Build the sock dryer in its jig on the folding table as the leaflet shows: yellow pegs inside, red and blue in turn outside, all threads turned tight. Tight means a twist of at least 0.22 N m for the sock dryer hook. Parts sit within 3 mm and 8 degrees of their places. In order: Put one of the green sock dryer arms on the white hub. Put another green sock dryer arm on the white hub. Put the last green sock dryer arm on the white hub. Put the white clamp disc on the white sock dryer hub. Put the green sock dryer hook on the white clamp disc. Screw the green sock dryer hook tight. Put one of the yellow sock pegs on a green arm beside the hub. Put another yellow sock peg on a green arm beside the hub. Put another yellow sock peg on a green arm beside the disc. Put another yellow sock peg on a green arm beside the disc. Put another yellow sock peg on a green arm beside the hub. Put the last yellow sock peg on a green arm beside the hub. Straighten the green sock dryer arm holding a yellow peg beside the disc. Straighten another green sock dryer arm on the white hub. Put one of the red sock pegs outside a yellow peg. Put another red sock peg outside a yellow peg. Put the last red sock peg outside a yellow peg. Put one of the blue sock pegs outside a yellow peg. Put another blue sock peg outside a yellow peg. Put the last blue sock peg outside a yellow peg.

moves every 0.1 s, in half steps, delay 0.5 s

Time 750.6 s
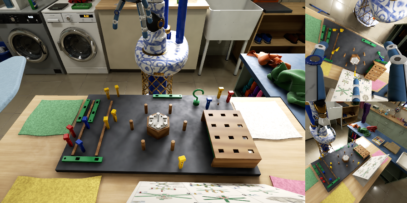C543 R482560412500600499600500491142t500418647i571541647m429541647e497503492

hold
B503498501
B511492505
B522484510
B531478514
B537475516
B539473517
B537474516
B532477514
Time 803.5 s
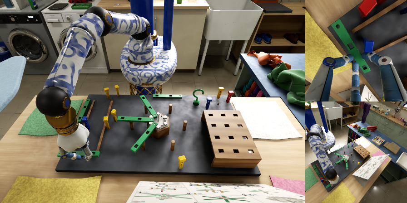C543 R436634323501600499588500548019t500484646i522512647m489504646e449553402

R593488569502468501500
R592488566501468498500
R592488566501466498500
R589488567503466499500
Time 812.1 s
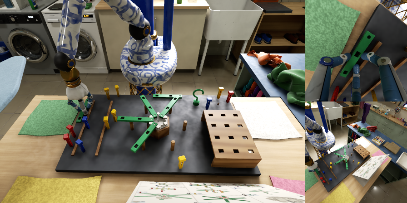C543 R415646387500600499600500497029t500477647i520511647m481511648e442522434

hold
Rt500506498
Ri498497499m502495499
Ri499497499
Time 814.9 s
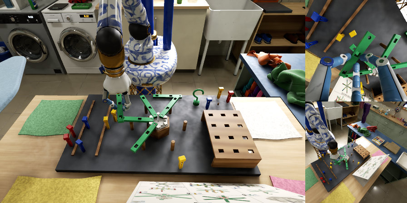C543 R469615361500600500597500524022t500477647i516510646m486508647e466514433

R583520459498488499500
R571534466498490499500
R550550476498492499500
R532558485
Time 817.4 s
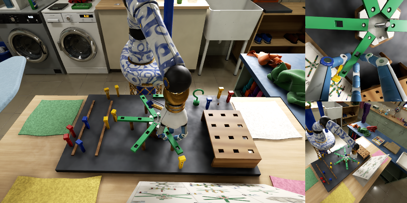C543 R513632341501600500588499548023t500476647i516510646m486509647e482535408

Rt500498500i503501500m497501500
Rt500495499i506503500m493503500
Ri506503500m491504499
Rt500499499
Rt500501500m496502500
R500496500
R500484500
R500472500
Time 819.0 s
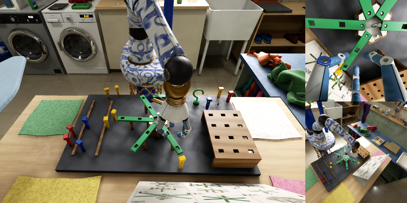C543 R513625341501600500588499548039t500472647i523514646m476514647e482532410

B500515500
B500523500
B500530500
B500537501
B500542501
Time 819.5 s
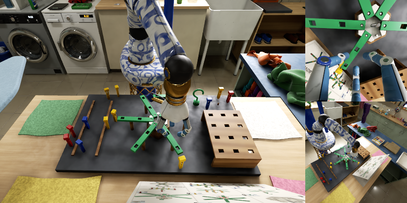C543 R514624341501600500588499548039t500472647i523514646m476514647e482532410

B500547500
B501551500
B501554500
B500555501
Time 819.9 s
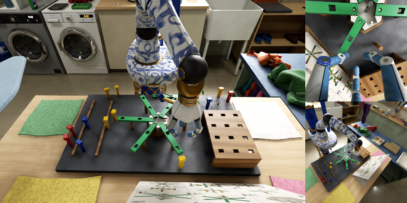C543 R522624341501600501588499548039t500472647i523514646m476514647e491532410

B500555500
B500553500
B500550500
B500546501
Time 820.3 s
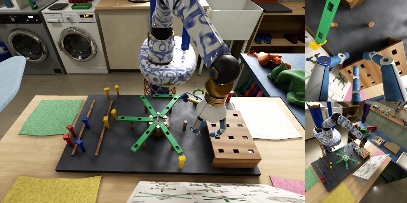C543 R545624341501600500587499548039t500472647i523514646m476514647e511532409

B500541501
B500536500
B500529500
B500521500
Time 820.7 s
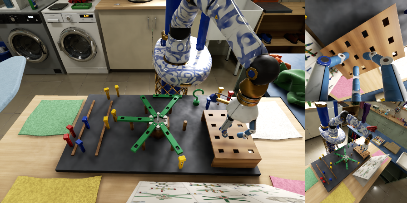C543 R568625340501600501587499549039t500472647i523514646m476514647e534532409

B500513500
hold
hold
hold
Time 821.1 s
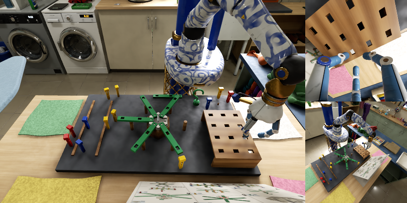C543 R584624340501600501587499549039t500472647i523514646m476514647e551532409

hold
R501500498499500502500i501500500m499500500
R503504495495502511500t500494500i506503500m495503500
R507510490491506522500t500488500i511506500m490506500
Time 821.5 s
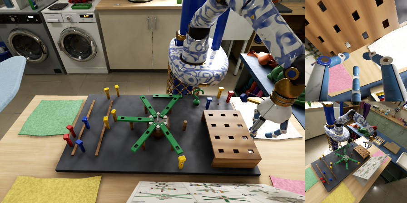C543 R589624340501600501587499549039t500472647i523514646m476514647e558532409

R513516484483508538500t500484500i514508500m486508500
R516520477478510549500t500484500i515509500m485509500
R518522473472512555500t500489500i511506500
R519524471470512556500
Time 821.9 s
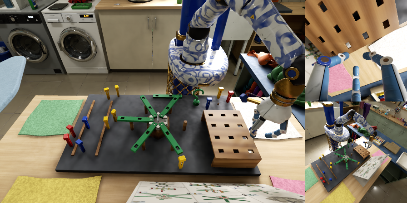C543 R589625340500600500587500548040t500472647i524514646m476514647e558532409

R519526471467510557500
R518526473465508556500
R516526472465508556500
R516524472467506553500
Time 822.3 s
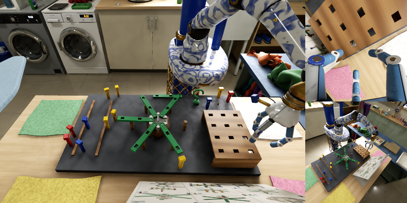C543 R590628336472595489586530541075t500454647i539523647m461523647e571535408

R513520478471504544500
R509514487478502531500
R504508493487500516500
R502504496495500506500
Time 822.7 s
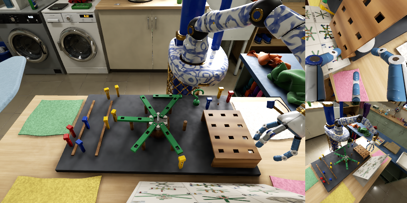C543 R593632330440576476572565526083t500450647i543525647m457525647e592549408

hold
hold
R497498496493502501500t500497500i502501500m497501500
R496498491483506503500t500492500i507504500m493504500
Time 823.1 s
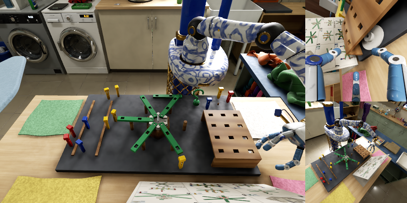C543 R595636325419548466548587507084t500450647i543525646m457525647e605570408

R494500486476510504500m493504500
R493502483473510504500
R485504490483506503500
R478504500493502501500
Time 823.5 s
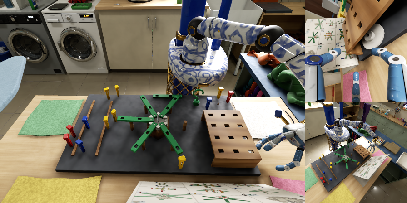C543 R595636325418546465547588506084t500450647i543525646m457525647e606573408

R471502508
R468502511
R466500510
R466500510
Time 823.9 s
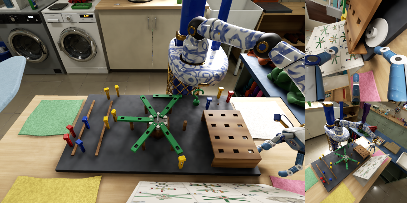C543 R593636322415538464544589488099t500442647i550529647m450529647e606580408

R465498512
R465498512i502501500
R466500510i502501500
R466500510i501501500
